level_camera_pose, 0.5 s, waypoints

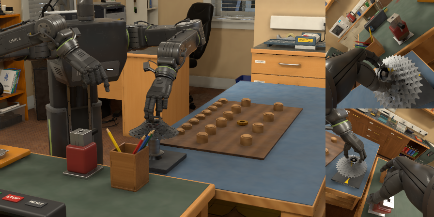R -190 311 1399, 17 96 24, 82 0 -57, 48, tips 12 -2 105, 12 80 105, 5 37 62, -8 34 55, -18 32 50. L -29 413 1446, -4 100 -1, 35 2 94, 48, tips 12 -8 105, 20 -69 105, 5 -68 105, -9 -34 52, -18 -34 47. Base. Camera 557, 0 26 97, 100 1 0
R453578600517596524582500443048t500500500i500500500m500500500r500500500l500500500 L493603612496600499535502594048t500500500i500500500m500500500r500500500l500500500 B500500500

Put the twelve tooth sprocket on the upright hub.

R453578600517595524582500443048i500499500r500500499 L493604611497600499535502594033t500497500m500502500 B500500499
